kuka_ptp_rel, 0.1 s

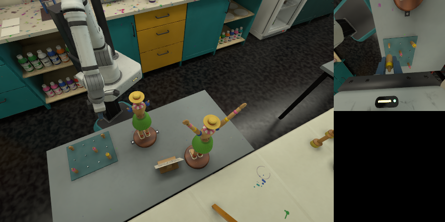R joints 40 7 139 -20 33 94, 290 -244 944, -8 -17 -98, 90 -44 1, 18. Torso joints 487. Base. Camera 843 -414 1662, -35 46 -82, 79 61 1

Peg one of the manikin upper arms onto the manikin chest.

PTP_REL {A1 -5.26, A2 -2.59, A3 0.74, A4 -1.49, A5 3.18, A6 5.82}
GRIP(1.0)
